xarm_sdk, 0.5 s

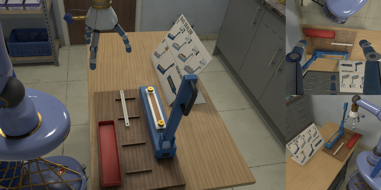R 385 100 390, 0 0 -100, 4 100 0, 142, tips 0 -81 147, 70 41 147, -70 41 147. Base. Camera 619 -518 818, -11 72 -68, 97 21 7
arm.set_servo_cartesian([384.7, 99.6, 389.6, -180.0, 0.0, 177.6])
arm.set_gripper_position(850)
arm.move_thumb(0.0, -81.3, 146.7)
arm.move_index(70.5, 40.6, 146.8)
arm.move_middle(-70.5, 40.6, 146.8)
base.move(0.0, 0.0, 0.0)

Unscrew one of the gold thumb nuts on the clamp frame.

arm.set_servo_cartesian([407.5, 130.1, 350.3, -179.8, -0.1, 137.7])
arm.set_gripper_position(655)
arm.move_thumb(0.0, -64.3, 146.9)
arm.move_index(52.0, 30.2, 147.1)
arm.move_middle(-52.0, 30.3, 147.1)
base.move(0.1, 0.0, 0.0)
